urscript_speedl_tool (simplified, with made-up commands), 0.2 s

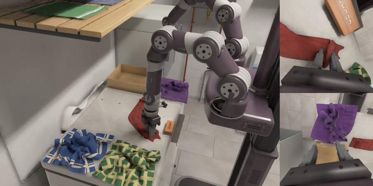R 179 603 1357, 0 100 -1, 1 -1 -100, 60. L 69 796 866, 0 100 0, 50 0 -87, 24. Base. Camera 812, 1 54 84, 100 -2 0

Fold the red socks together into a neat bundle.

right: speedl(in_tool([0.000, 0.000, 0.000, 0.00, 0.00, 0.00]), a=5)
right: rq_move(93)
left: speedl(in_tool([0.003, -0.017, 0.004, 0.01, -0.02, 0.00]), a=5)
left: rq_move(212)
set_base([0.000, 0.000, 0.00])
